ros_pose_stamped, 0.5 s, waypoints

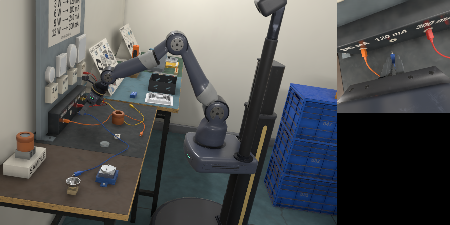R 675 -89 64, 49 -10 -87, -20 -98 0, 11. Base. Camera 595 1465 704, -19 -91 -36, -98 16 13
pose: {position: {x: 0.6749, y: -0.0891, z: 0.0638}, orientation: {x: 0.961, y: -0.098, z: 0.257, w: 0.025}}
gripper: {position: 0.0109}
base: {forward: 0.0000, left: 0.0000, turn_left: 0.000}

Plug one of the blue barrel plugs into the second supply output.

pose: {position: {x: 0.6886, y: -0.0937, z: 0.0539}, orientation: {x: 0.961, y: -0.097, z: 0.258, w: 0.026}}
gripper: {position: 0.0003}
base: {forward: 0.0002, left: 0.0000, turn_left: 0.000}
